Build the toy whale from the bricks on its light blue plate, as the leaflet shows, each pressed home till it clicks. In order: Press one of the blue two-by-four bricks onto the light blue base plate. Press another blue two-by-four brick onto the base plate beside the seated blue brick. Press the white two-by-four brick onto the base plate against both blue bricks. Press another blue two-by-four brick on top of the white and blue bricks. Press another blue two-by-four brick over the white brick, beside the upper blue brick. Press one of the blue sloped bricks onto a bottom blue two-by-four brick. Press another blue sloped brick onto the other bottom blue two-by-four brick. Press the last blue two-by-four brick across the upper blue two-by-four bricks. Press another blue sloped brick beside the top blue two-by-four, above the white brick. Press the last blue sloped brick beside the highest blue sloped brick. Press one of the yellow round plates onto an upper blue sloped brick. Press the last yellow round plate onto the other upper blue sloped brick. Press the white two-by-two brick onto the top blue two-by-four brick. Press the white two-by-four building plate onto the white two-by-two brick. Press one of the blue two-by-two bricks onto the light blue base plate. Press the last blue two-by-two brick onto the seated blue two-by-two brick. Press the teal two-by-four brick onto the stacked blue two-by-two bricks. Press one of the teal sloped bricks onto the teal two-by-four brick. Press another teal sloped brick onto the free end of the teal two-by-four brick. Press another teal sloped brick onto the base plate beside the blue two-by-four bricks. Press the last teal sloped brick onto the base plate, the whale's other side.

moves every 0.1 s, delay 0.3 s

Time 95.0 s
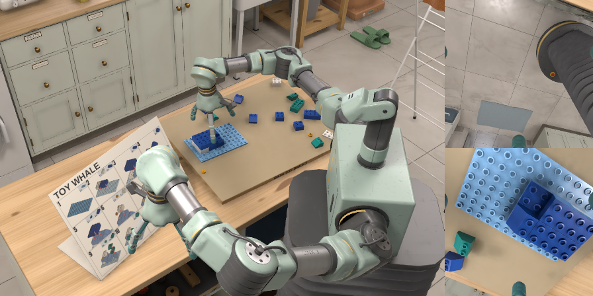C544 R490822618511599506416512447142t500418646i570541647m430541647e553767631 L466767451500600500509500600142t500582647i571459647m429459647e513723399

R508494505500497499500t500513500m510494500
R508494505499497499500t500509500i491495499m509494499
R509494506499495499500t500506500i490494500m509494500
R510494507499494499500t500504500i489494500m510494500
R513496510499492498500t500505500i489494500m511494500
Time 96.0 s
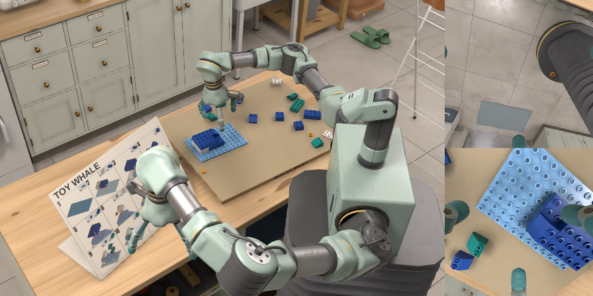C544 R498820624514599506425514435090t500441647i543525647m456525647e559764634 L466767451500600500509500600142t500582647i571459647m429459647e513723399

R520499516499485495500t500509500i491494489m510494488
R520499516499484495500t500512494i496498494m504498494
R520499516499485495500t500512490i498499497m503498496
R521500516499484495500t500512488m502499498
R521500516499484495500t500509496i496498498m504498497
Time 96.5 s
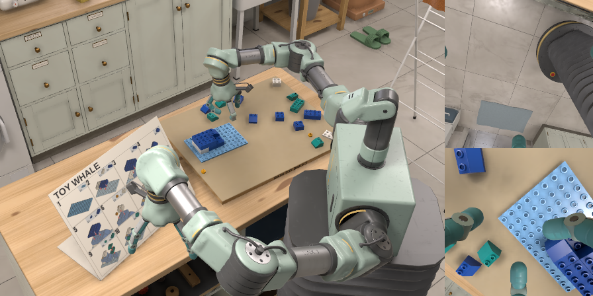C544 R507820633519598508444517419054t500459643i528516633m472516634e566763636 L466767451500600500509500600142t500582647i571459647m429459647e513723399

R521501516500484495500t500508500i488493494m512493493
R521501516500484495500t500497502i500500501m500500501
R520501516501484495500t500499496i503502502m497502502
R519502515500485495500t500499496
R518504514501486496500
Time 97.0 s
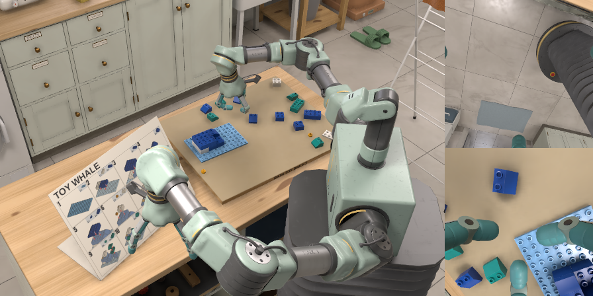C544 R515821640523597511464519409035t500470637i520512630m479512630e572762638 L466767451500600500509500600142t500582647i571459647m429459647e513723399

R517507512501488496500t500501499
R515510511501489497500
R514512510501490497500
R513512509501491497500
R511511507501492498500
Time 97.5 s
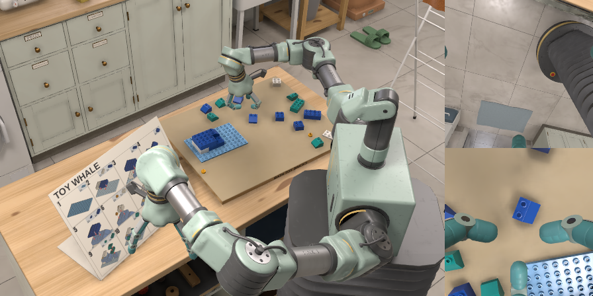C544 R522824646527595517485522404044t500470633i526515633m474515632e577763639 L466767451500600500509500600142t500582647i571459647m429459647e513723399

R508510505501494498500
R506508503500496499500
R505508502500497499500
R504508501
R504507501501498500500
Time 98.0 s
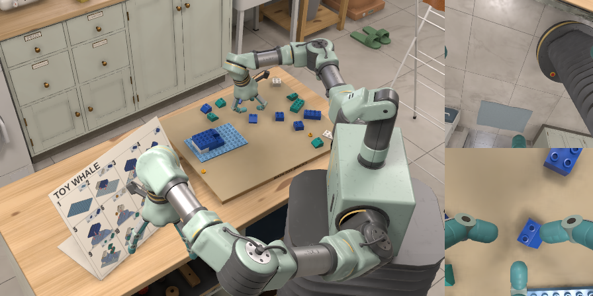C544 R526829650528594521497523403044t500470633i526515633m474515632e580764639 L466767451500600500509500600142t500582647i571459647m429459647e513723399

R503504500
R502501500
R501499499500500500500
hold
hold
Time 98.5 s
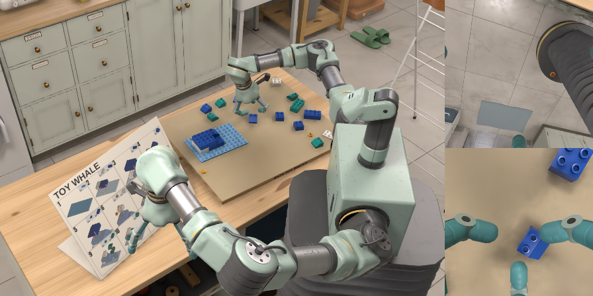C544 R528833651528593523500524403044t500470633i526515633m474515632e581765640 L466767451500600500509500600142t500582647i571459647m429459647e513723399

R500505499500499500500
R499511499
R500515499500499499500
R500513499
R501508499
hold
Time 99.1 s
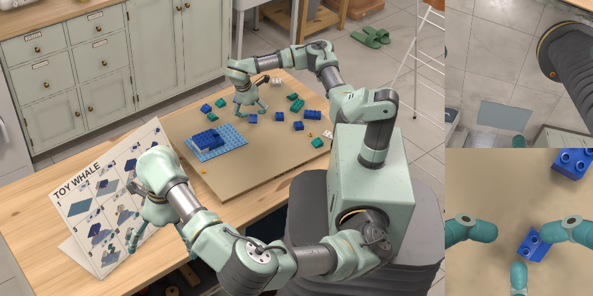C544 R527836651528593523501523403044t500470633i526515633m474515632e580766639 L466767451500600500509500600142t500582647i571459647m429459647e513723399

hold
hold
Rt500506500i496498500m503498500
R501498499501499500500i496497500m509495500
Rt500505500i496497500m504498500
Rt500504500i496497500m504497500
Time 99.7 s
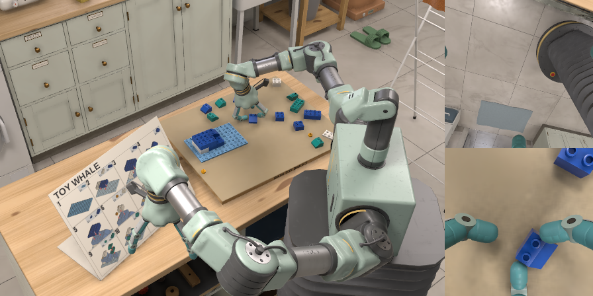C544 R527838651528593523501523403042t500471633i525515633m475515632e579767639 L466767451500600500509500600142t500582647i571459647m429459647e513723399

R501498499501500500500i499500500m499501500
Rt500503499
Rt500498500i497500499m503500499
R501498499499500501500t500500498i494498497m506497497
Rt500502498i491496496m509495496
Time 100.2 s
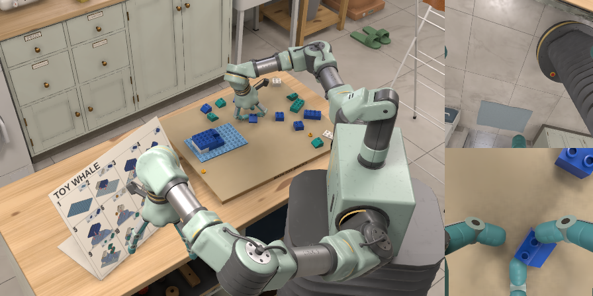C544 R527838651528593524502525403033t500479632i523512633m478513633e579767639 L466767451500600500509500600142t500582647i571459647m429459647e513723399

R501497499t500504498i490496495m509495495
R498489496499500500500
R494480491500497500500
R486475480500484500500
R479476470500469500500
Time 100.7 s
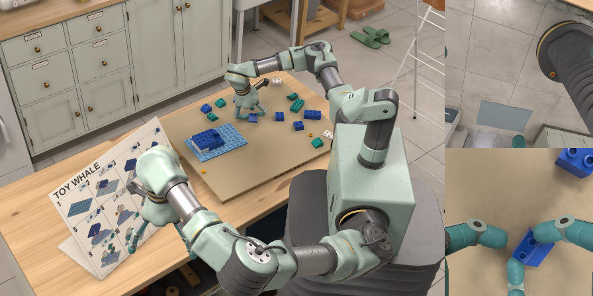C544 R527838651528593523502523403029t500481630i523510633m478508632e580766639 L466767451500600500509500600142t500582647i571459647m429459647e513723399

R476482465500457500500e488492498 Le498501502
R476486466500452500500
R479490470500451500500
R480492472500451500500
R482492473500451500500
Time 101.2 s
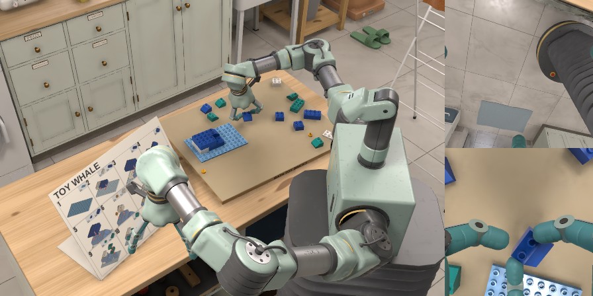C544 R518829640515593533544523413029t500481630i522510633m478508632e577763639 L466767451500600500509500600142t500582647i571459647m429459647e512723399

R482492473500451500500
R482492474500451501500
R481492474500451501500
R481492474499451500500
R480492473500451500500
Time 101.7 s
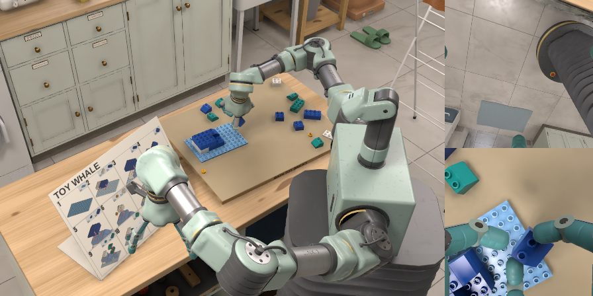C544 R508826628488593534592523467029t500481630i522510633m478508632e578763639 L466767451500600500509500600142t500582647i571459647m429459647e512723399

R477493470500451500500
R475494468500453501500e489496498
R476499470500463500500e483495496
R481502475499476500500
R489504485500488500500
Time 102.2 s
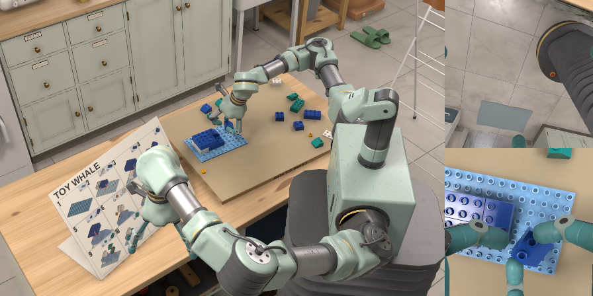C544 R498824615468593517589523539029t500481630i522510633m478508632e578763639 L466767451500600500509500600142t500582647i571459647m429459647e512723399

R496501493
hold
hold
hold
hold
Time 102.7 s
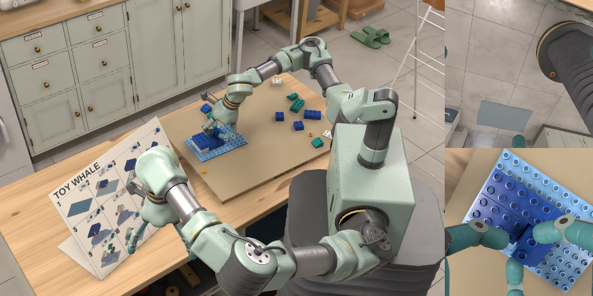C544 R492825609466593509578523558029t500481630i522510633m478508632e574762638 L466767451500600500509500600142t500582647i571459647m429459647e512723399

hold
R501505499500498498500
R501512498500497497500
R500516499500497497500
R498514499
R498508500
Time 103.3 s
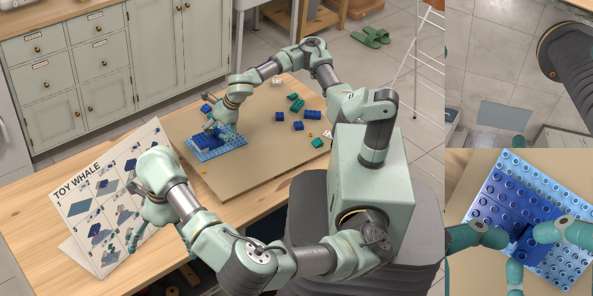C544 R492826609466594509578522558029t500481630i522510633m478508632e573762638 L466767451500600500509500600142t500582647i571459647m429459647e512723399

hold
hold
Ri491498496
hold
hold
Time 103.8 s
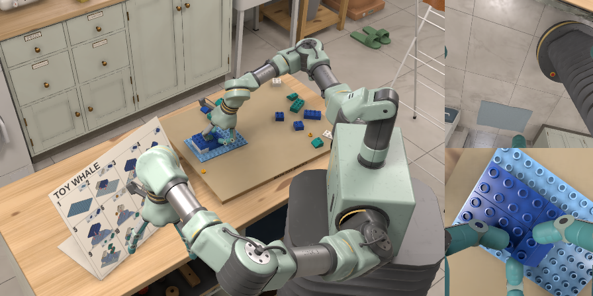C544 R492831609468594508577521560029t500481630i522510632m477508632e571763638 L466767451500600500509500600142t500582647i571459647m429459647e512723399

hold
Rm509498496
R500499498t500498501i493499497m507499497
R500498498t500494502i498502499m501502499
R499498498t500490502i502504500m497505500
Ri503505500m496506500
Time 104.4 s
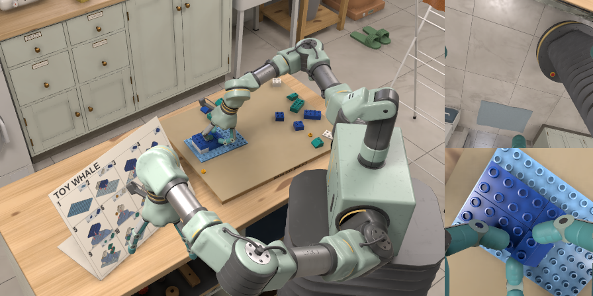C544 R492831609468594508577521560030t500480631i522510632m477508632e571763638 L466767451500600500509500600142t500582647i571459647m429459647e512723399

R499497498i504504501m497506501
R500496498m499503500
R501494499i503502501
R502489500499499498500i501501500
R503484502497499495500i500500499
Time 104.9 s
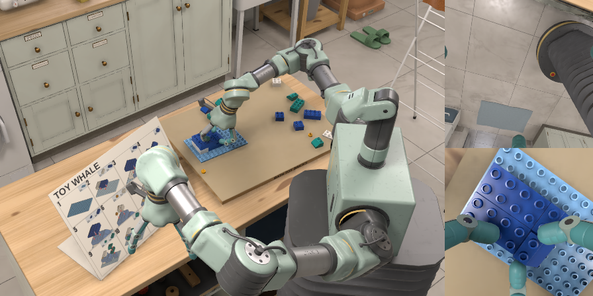C544 R491831608468594508577521560043t500471632i525515633m474515633e571763638 L466767451500600500509500600142t500582647i571459647m429459647e512723399

R502485503491497486500i499499500
R502490504486496479500
R501494502487496481500
R500496500492498490500
R501498499
